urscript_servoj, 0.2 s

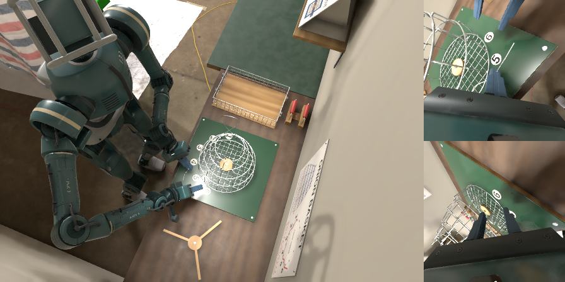R joints 81 58 -121 108 36 -7 -31, 468 -161 74, 46 61 -64, -64 -26 -72, 38. L joints 16 4 -63 103 -17 -77 -5, 405 -74 44, 68 -19 -71, -72 -39 -58, 0. Torso joints 466. Base. Camera 619 -480 1297, -12 40 -91, 94 35 3
servoj([1.4153, 1.0121, -2.1173, 1.8868, 0.6199, -0.1140, -0.5461]) # right
rq_move(167) # right
servoj([0.2852, 0.0733, -1.1082, 1.8038, -0.3003, -1.3480, -0.0885]) # left
rq_move(255) # left
set_torso([0.466])
set_base([0.000, 0.000, 0.0000])

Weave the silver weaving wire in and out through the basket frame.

servoj([1.5496, 0.9307, -2.2967, 1.8111, 0.6649, 0.0369, -0.5670]) # right
rq_move(163) # right
servoj([0.2550, 0.0134, -1.0950, 1.7712, -0.3822, -1.4057, -0.0156]) # left
set_base([0.000, 0.000, -0.0003])
